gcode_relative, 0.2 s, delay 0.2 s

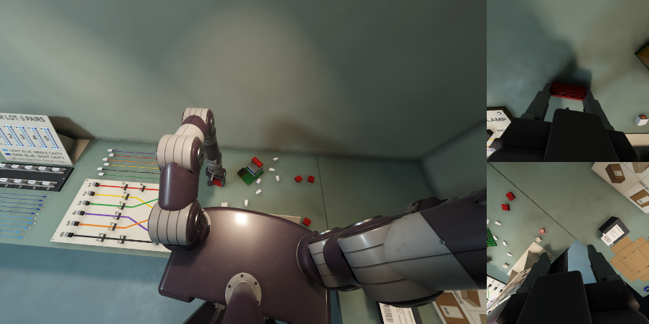R 192 -428 405, 0 -1 -100, -50 -87 1, 74. L 363 238 19, -13 1 -99, -15 -99 0, 62. Base. Head 12 60. Camera 7 13 925, 49 10 -87, 21 -98 0

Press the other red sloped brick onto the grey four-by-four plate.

T1 G91 G1 X0.1 Y0.3 Z0.1
T2 G91 G1 X13.0 Y-22.4 Z24.3 A0.1 B-0.1 C-3.4 S52.4
